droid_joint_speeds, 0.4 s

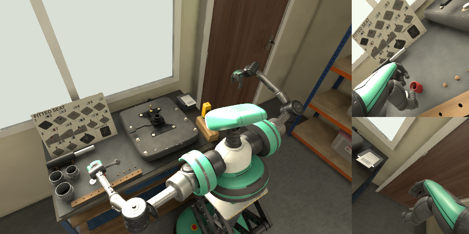R joints 91 84 -44 112 -106 92 -152, 497 -418 1052, 2 -14 -99, 99 -13 4, 55, tips 15 12 125, 21 82 126, 4 82 126, -13 83 122, -28 85 109. L joints 76 106 -77 99 102 -36 -10, 461 567 815, 4 1 -100, -100 -1 -4, 22, tips 16 -21 106, 17 -72 108, 7 -43 74, -10 -40 66, -21 -39 60. Torso joints 152. Base. Camera -296 558 1914, 60 -38 -71, -52 -85 2

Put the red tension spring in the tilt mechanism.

[0.00, 0.00, 0.00, 0.00, 0.00, 0.00, 0.00, 0.42, 0.000, 0.000, 0.000, 0.000, 0.000, 0.000, 0.000, 0.000, 0.000, 0.000, 0.000, 0.000, 0.000, 0.000, 0.000, -0.03, -0.03, -0.05, -0.03, 0.00, 0.09, -0.01, 0.77, 0.000, 0.000, 0.000, 0.000, 0.000, 0.000, 0.000, 0.000, 0.000, 0.000, 0.000, 0.000, 0.000, 0.000, 0.000, 0.000, 0.000, 0.000, 0.000]
